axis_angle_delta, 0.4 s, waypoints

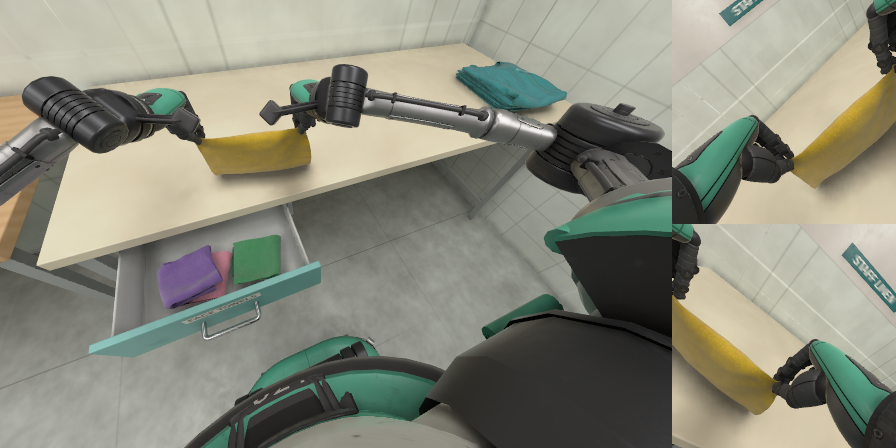R 586 -154 964, 38 1 -93, 93 3 38, 0, tips 18 39 125, 23 53 126, 8 50 126, -13 47 121, -27 49 110. L 622 64 961, 35 -14 -93, -87 33 -38, 0, tips 15 -39 125, 21 -53 126, 4 -51 126, -12 -47 122, -27 -49 109. Base. Head -23 49. Camera 132 -30 1265, 49 -26 -83, -39 -92 6

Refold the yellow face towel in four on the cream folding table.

right position: -3.8 0.7 -3.8; rotation: -0.04 1.00 -0.02 6.5; thumb: 0.2 3.5 -1.8; index: -0.4 -2.2 -1.0; middle: -0.3 -1.0 -0.6; ring: 0.0 0.0 0.0; little: 0.0 0.0 0.0
left position: -3.9 0.7 -3.8; rotation: 0.38 0.93 -0.05 6.4; thumb: 0.5 -3.7 -2.0; index: -0.2 2.4 -1.1; middle: 0.1 1.0 -0.5; ring: 0.0 -0.1 0.0; little: 0.0 0.0 0.0
